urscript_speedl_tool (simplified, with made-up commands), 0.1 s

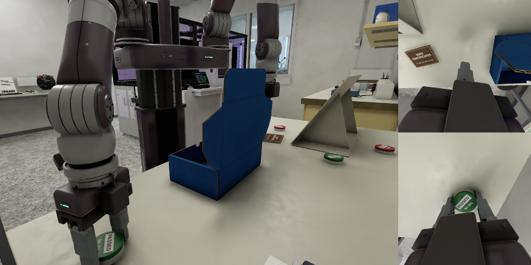R -155 267 268, 0 100 -1, -37 -1 -93, 52. L 221 157 702, 0 100 1, -81 0 -59, 0. Base. Camera 283, 0 28 96, 100 2 0

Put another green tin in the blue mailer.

right: speedl(in_tool([0.017, -0.079, -0.217, 0.01, 0.00, -0.26]), a=5)
right: rq_move(136)
left: speedl(in_tool([0.002, 0.003, 0.001, 0.00, 0.00, 0.00]), a=5)
left: rq_move(254)
set_base([0.000, 0.000, 0.00])
